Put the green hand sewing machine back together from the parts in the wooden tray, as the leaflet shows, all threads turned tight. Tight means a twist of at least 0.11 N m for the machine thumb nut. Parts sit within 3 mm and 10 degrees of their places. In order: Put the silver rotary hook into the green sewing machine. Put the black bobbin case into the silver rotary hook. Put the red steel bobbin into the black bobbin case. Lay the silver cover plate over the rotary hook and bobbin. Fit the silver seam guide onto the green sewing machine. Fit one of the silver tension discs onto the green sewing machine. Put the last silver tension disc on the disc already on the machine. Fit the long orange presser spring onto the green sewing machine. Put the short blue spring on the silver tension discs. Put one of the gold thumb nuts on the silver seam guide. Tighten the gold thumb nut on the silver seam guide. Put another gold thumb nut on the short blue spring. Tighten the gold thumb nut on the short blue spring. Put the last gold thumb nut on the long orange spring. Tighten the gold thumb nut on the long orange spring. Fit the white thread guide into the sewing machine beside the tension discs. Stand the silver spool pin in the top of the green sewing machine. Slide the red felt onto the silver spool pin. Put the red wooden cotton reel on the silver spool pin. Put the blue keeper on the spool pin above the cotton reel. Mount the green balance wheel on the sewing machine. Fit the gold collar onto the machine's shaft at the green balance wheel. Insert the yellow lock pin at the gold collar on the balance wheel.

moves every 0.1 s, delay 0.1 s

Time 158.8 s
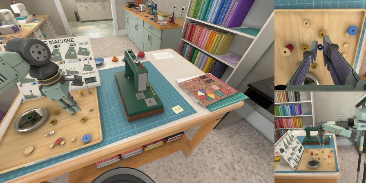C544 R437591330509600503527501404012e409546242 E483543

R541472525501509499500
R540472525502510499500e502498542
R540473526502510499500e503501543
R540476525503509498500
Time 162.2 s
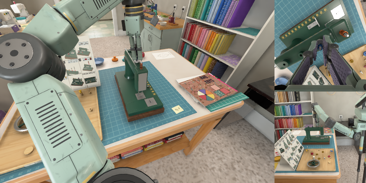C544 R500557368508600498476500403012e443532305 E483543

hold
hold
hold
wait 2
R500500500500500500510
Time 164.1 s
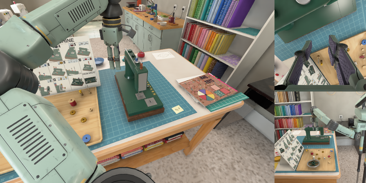C544 R472567363495600499489498401038e429535291 E483543

R463527472499494506500e477504465
R463528471499494506500
R466528472500494506500
R466530471500494506500
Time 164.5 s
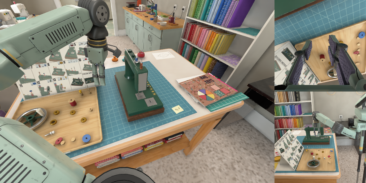C544 R455579350486599498498498400038e418537276 E483543

R467532470500494506500
R470531469500495506500
R472532467500495505500
R475531466500495505500
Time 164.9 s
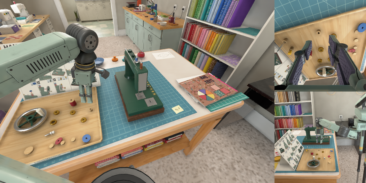C544 R442594337477597497507499400038e411542260 E483543

R479527470500496504500
R485520477500497503500
R493510487500499502500
R498503496
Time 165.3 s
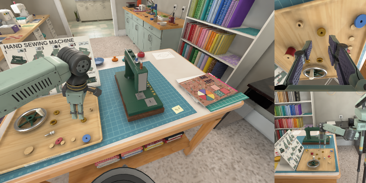C544 R435603327473596497511500401038e409546249 E483543

hold
hold
R500509500
R501518501500501500500
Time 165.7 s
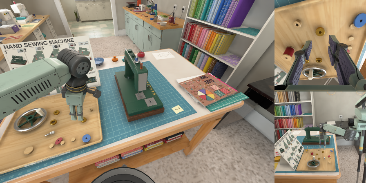C544 R435604327472596497511500401038e409546249 E483543

R501519501
R500515500
R500512499
R500510500
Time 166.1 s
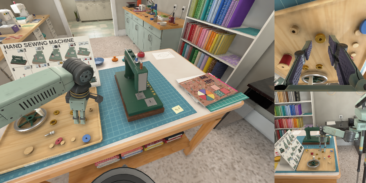C544 R435611327472596497510500400038e407549250 E483543

R500506500
R500502500
hold
hold
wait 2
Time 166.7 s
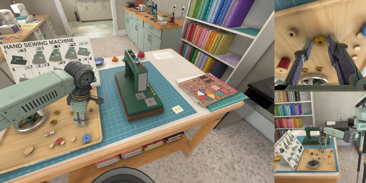C544 R435613327472596497510500400038e407550250 E483543

hold
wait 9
R500500500500500500483
hold
hold
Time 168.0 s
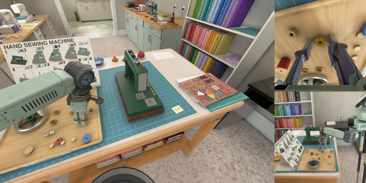C544 R435613327472596497510500400033e407550250 E483543

hold
hold
hold
hold
hold
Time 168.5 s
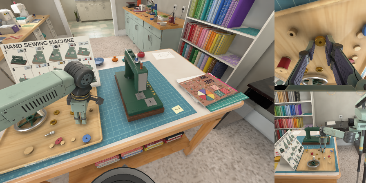C544 R435613327472596497510500400024e407550250 E483543

hold
hold
hold
hold
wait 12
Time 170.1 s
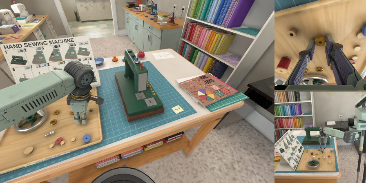C544 R435613327472596497510500400024e407550250 E483543

hold
R504486502
R511474506500499499500
R526475512500498498500
R542482517501497497500
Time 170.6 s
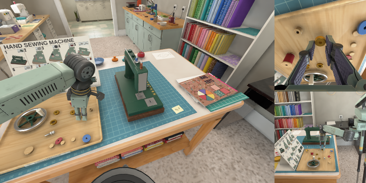C544 R441605330474597497511500401024e409546255 E483543

R549487514502497497500
R552488508504497497500
R553489502506497497500e507497526
R552489498507497497500e505505527
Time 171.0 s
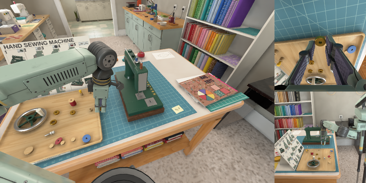C544 R464599333478597501516505401024e414541268 E483543

R553491498506497498500e510497529
R555493500506497498500e516496537
R555495504506498499500e520499544
R554497507505499500500e527496547
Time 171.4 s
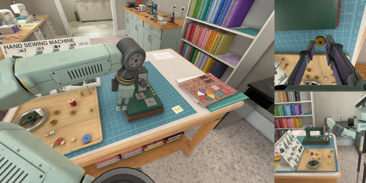C544 R487596333479597510521514403024e420540284 E483543

R554497510504499500500e532500551
R552498513504498500500e536498547
R552499517503498501500e542494544
R549498521502499501500e544504544
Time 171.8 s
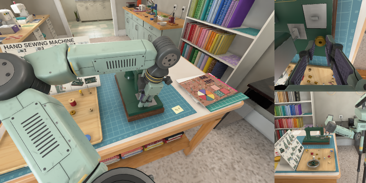C544 R511595338477596514523519405024e438539305 E483543

R542497530500499501500e542509539
R532497538497498501500e540506531
R510495544494497501500
R489494547492497501500
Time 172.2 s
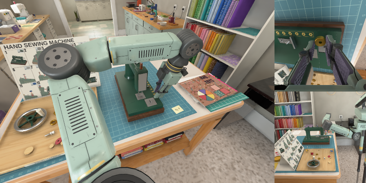C544 R524593353475596508526515404024e454542319 E483543

R473496546491497501500e506502504
R466499540491498501500
R469505530493499501500
R477511519495499501500
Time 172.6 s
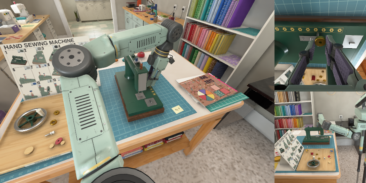C544 R513593371474596494529502404024e457544321 E483543

R486508510
hold
R499500500
hold
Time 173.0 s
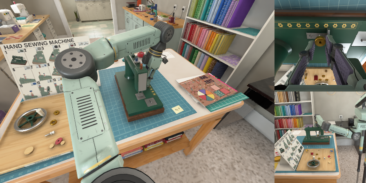C544 R510595373473596492530500405024e456546322 E483543

hold
hold
R500501500
R500502500
R500503500
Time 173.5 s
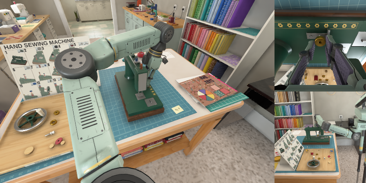C544 R510596373473596492530500404024e456546322 E483543

R500503500
R500503500
hold
hold
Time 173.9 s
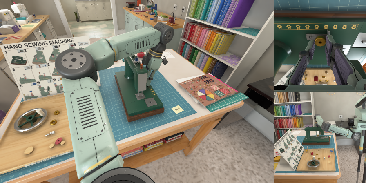C544 R510597373473596492530500404024e456546322 E483543

hold
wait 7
R499500500500500500510
R499500500500500500505
hold
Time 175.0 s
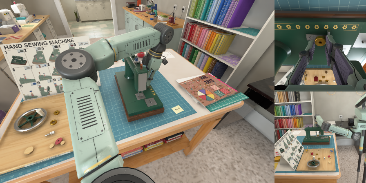C544 R510597373473596492530500405028e456547322 E483543

R501500500
hold
hold
hold
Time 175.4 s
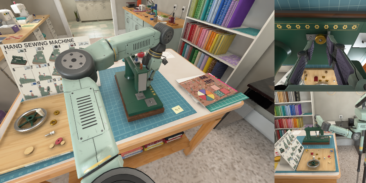C544 R510597373473596492530500404029e456547322 E483543

hold
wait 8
R499496500498507501500
R499493499496514502500
R500495499494521501500
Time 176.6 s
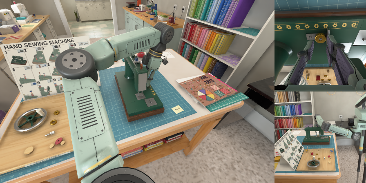C544 R510595373471595492520497402029e457546322 E483543

R501500500492527500500
R502502501492530499500
R503502502493530497500
R503500502493531496500
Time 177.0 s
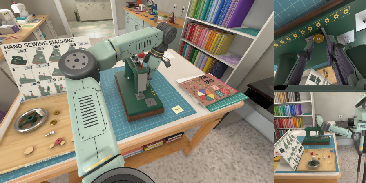C544 R511595373470595494476486404029e457548323 E483543

R503500501493530496500e499493496
R502501501493530497500
R501500501493530497500
R501501501493530498500
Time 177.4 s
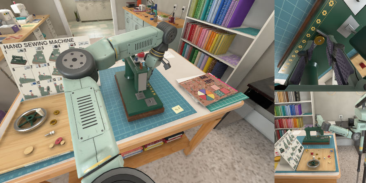C544 R512595374472596497435479427029e456547322 E483543

R500502501493530499500
R500502500493530499500
R500502500493530498500
R500502501492530498500
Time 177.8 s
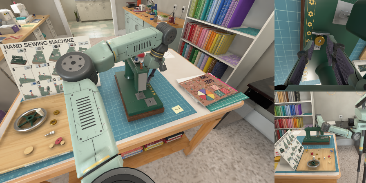C544 R512596374474596499409475467029e455550323 E483543

R501503501493528498500e498497498
R500507501496520498500e497491495
R498511500498512499500e495496496
R498509500
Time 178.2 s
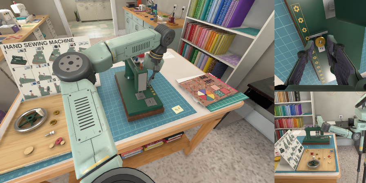C544 R511599375476597500403476499029e454549322 E483543

R500503500499501500500
R501500500
hold
hold
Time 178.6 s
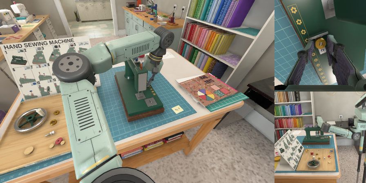C544 R511600374476597500403476500029e454549322 E483543

R502500500
R504499501
R503500511
R501500519
R498500510500500502500
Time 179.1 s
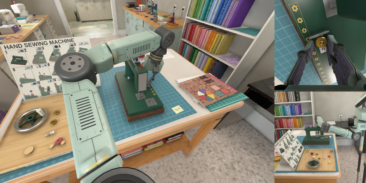C544 R512600378475597499403475500030e457550324 E483543

R495499494501500505500
R495499487501500504500
R499499488
R503500493500500498500
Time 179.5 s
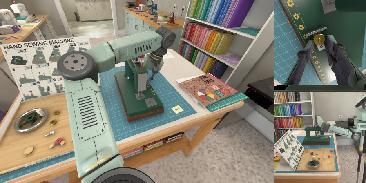C544 R511600376471596500404471500030e455548322 E483543

R506500499500500495500
R504501511
R501501519
R498501509500500502500
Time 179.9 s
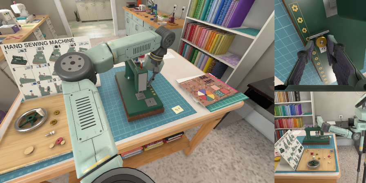C544 R512600377475597500403475500030e457549323 E483543

R495500495500500504500
R495499488500500504500
R499499488500500501500
R503500492500500498500
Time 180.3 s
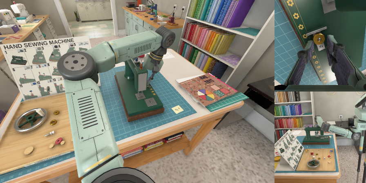C544 R511600376471596500404471500030e455548322 E483543

R506500499500500495500
R504501511
R501501519
R498500509500501502500
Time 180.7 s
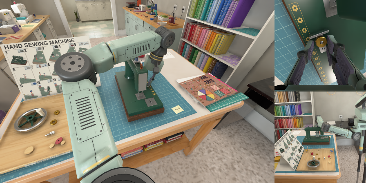C544 R512600378475597500403475499030e457549323 E483543

R495500494500501505500
R495499487
R499499489
R503500493500499498500
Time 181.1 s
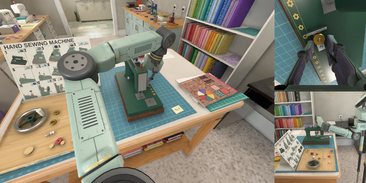C544 R511600376471596500404471500030e455548322 E483543

R506500499500500495500
R504501511499500496500
R501501519
R497500509500500503500
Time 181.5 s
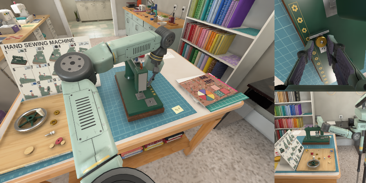C544 R512600378476597500403476500030e457550324 E483543

R495499494501500505500
R495499487501500504500
R499500488500500501500
R503501493499500497500
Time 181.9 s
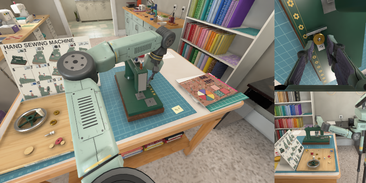C544 R511600376471596501404471500030e455548322 E483543

R506500499500500495500
R504500511500500496500
R501500519
R498501510500500503500
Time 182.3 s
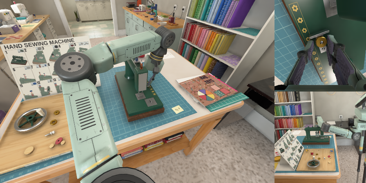C544 R512600378476597500403476500030e456550323 E483543

R495500495500500505500
R495499487500500504500
R498499488500500501500
R503500492500500498500
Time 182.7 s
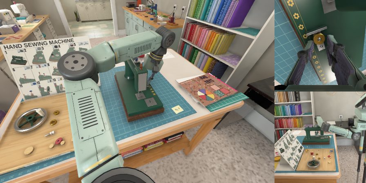C544 R511600376471596500404471500030e455548322 E483543

R506500499500500495500
R504500511
R501501519
R497501509500501502500
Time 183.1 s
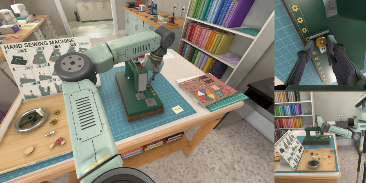C544 R512600378475597500403475500030e457549323 E483543

R495500494500501505500
R495499488
R499499489
R503500492500500498500
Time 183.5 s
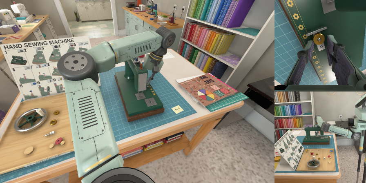C544 R511600376471596500404471500030e455548322 E483543

R506500498500500495500
R504500511
R500501520
R497500510500500502500
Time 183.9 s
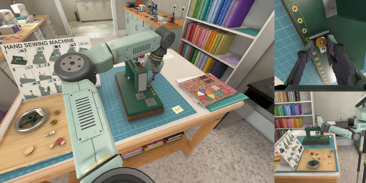C544 R512600378475597500403475500030e456550323 E483543

R495500493500500505500
R495499487
R499499489
R503500493500500498500
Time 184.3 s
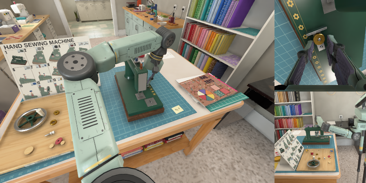C544 R511600376472596500404472500030e455548322 E483543

R505500498500500496500
R504500510499500496500
R501501519499500499500
R497501509500500503500
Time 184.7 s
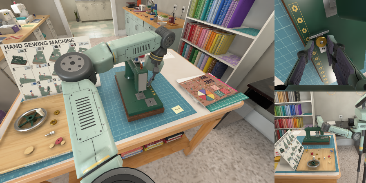C544 R512600377476597500403476500030e457550324 E483543

R494500494501500505500
R495499487
R499499489
R503500493499500498500
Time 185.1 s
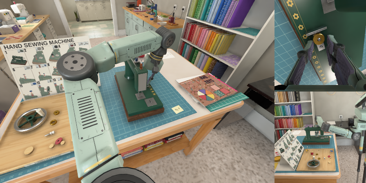C544 R511600376471596501404471500030e455548322 E483543

R506500499499500495500
R504500511
R500500519
R497500509500500503500
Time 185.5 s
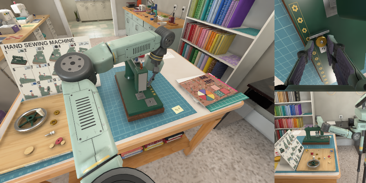C544 R512600378476597500403476500030e456550323 E483543

R495500494500500505500
R496499487
R498499489501500501500
R499500493500500501500
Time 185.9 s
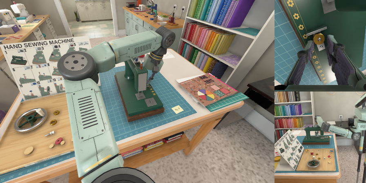C544 R511600376472596500404472500030e455548322 E483543

hold
R498500499
hold
hold
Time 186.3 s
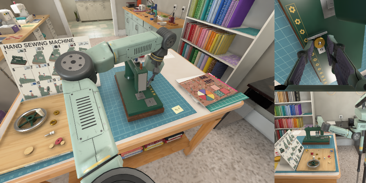C544 R511600374471596500404471500030e455548322 E483543

R502500499500500498500
R505500501500500495500
R504500511
R500501519
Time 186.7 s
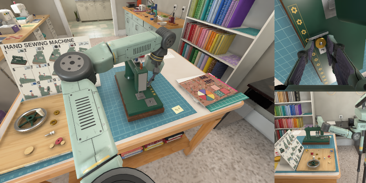C544 R512600375475597500403475500030e455549323 E483543

R497501510500500503500
R494500494500500505500
R495499487500500504500
R499499488500500501500
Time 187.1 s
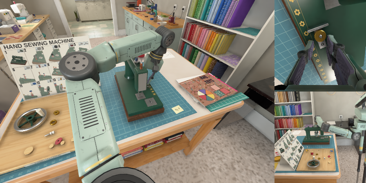C544 R511600377471596500404471500030e456548323 E483543

R503500492500500498500
R506500498500500495500
R504500511
R500501519
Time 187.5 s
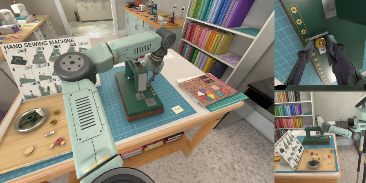C544 R512600375475597500403475500030e455549323 E483543

R497500509500500502500
R494499494500500505500
R495499487
R500500488
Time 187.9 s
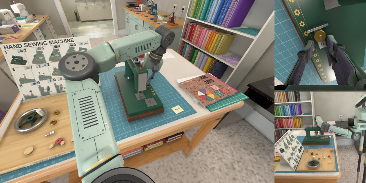C544 R511600377471596500404471500030e456548323 E483543

R503500492500500498500
R505500499500500495500
R504501511499500496500
R501501519
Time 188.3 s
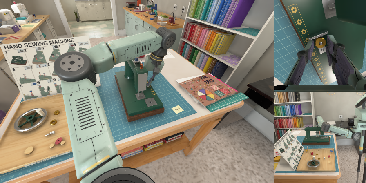C544 R512600375475597500403475500030e455549323 E483543

R497500509500500503500
R494500494500500505500
R495499487500500504500
R499499488
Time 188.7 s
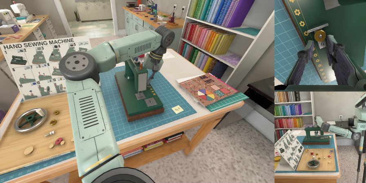C544 R511600377471596500404471500030e456548323 E483543

R503500492500500498500
R505500498500500495500
R504500511500500496500
R501501520
